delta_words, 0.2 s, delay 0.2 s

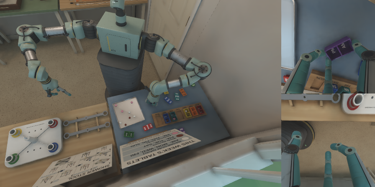R -533 860 444, 0 100 0, -98 0 21, 62, tips 0 -85 146, 13 8 147, -14 8 147. L 158 934 416, 0 100 0, 37 0 93, 54, tips 0 75 147, 13 -6 147, -13 -6 147. Base. Camera 959, 7 88 47, 100 -7 0

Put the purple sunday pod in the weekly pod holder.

R right 0 close 1t500501500i500500500m500500500 L right 9 up 43 near 23 tipnear 1 ccw 5 close 15t500479503i498513496m502514496 B500500500
